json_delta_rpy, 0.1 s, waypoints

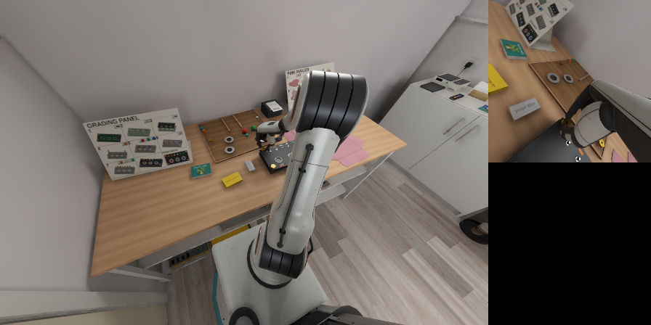R 557 -229 70, 2 2 -100, 91 42 2, 8, tips 22 45 177, 22 87 178, 9 62 94, -14 59 84, -30 58 76. Base. Camera 11 125 732, 58 -25 -78, -40 -92 0

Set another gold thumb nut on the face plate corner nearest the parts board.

{"arm": {"position": {"x": -0.5, "y": 0.2, "z": -4.5}, "rotation": {"roll": 0.1, "pitch": 0.0, "yaw": 0.0}, "grip": 0.00, "thumb": {"thumb_x": 0.6, "thumb_y": 5.1, "thumb_z": -1.6}, "index": {"index_x": 0.5, "index_y": -5.1, "index_z": -1.2}, "middle": {"middle_x": -0.1, "middle_y": -0.1, "middle_z": -0.2}, "ring": {"ring_x": -0.4, "ring_y": 0.5, "ring_z": -0.1}, "little": {"little_x": 0.3, "little_y": -0.1, "little_z": 0.7}}, "base": {"forward": 0.0, "left": 0.2, "turn_left": 0.0}}
